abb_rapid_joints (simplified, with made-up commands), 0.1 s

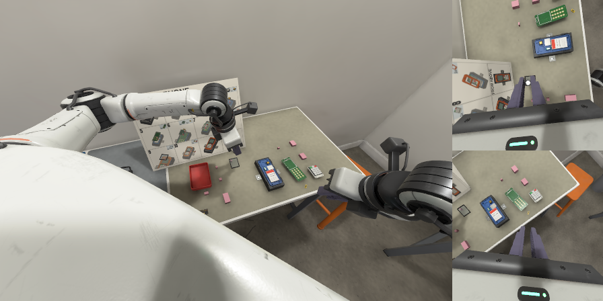R joints 52 42 -58 131 -129 99 71, 423 -136 142, 37 10 -92, 4 -99 -10, 16. L joints 62 50 -70 117 -118 81 19, 470 172 106, 29 -14 -95, -68 -73 -10, 17. Torso joints 378. Base. Head 28 52. Camera 136 36 558, 54 29 -79, 48 -88 0
T_ROB_R: MoveAbsJ [52.0,41.6,-57.6,130.6,-128.7,99.4,71.2], v10, fine, tool0;
T_ROB_R: g_MoveTo 16.0;
T_ROB_L: MoveAbsJ [62.0,49.7,-70.0,116.8,-118.1,81.0,19.3], v10, fine, tool0;
T_ROB_L: g_MoveTo 16.6;
Set_torso [378.0];
Set_base [0.0,0.0,0.0];
Set_head [28.5,52.0];

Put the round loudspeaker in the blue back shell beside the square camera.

T_ROB_L: MoveAbsJ [63.2,45.3,-71.1,110.3,-113.3,77.9,1.5], v300, fine, tool0;
T_ROB_L: g_MoveTo 13.8;
